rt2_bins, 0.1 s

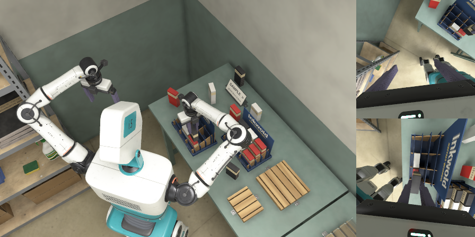R 444 -127 188, -2 -1 -100, 70 -71 0, 27. L 347 269 412, 0 0 -100, 0 -100 0, 128. Base. Camera -379 -468 1716, 48 24 -84, 33 -94 -8

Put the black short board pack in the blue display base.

0 140 142 126 128 128 129 255 128 128 128 128 128 128 0 128 128 128
